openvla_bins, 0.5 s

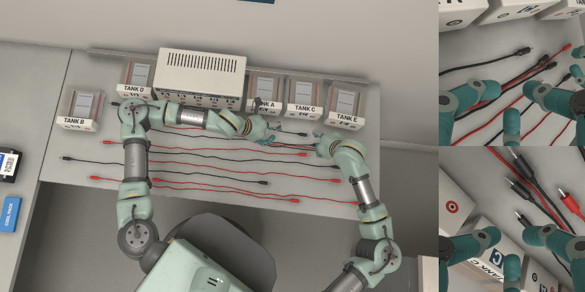R 359 -22 1191, -6 -21 98, -97 23 -1, 25, tips 0 -21 146, 18 10 146, -18 10 146. L 191 -53 1192, 71 6 70, 69 -30 -66, 25, tips 0 21 146, 18 -10 147, -18 -10 147. Base. Camera 1242, 0 -25 -97

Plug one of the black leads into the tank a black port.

129 129 128 128 128 128 45 128 128 128 128 128 128 128 128 128 129 129 127 128 128 128 45 128 128 128 128 128 128 128 128 128 135 108 88
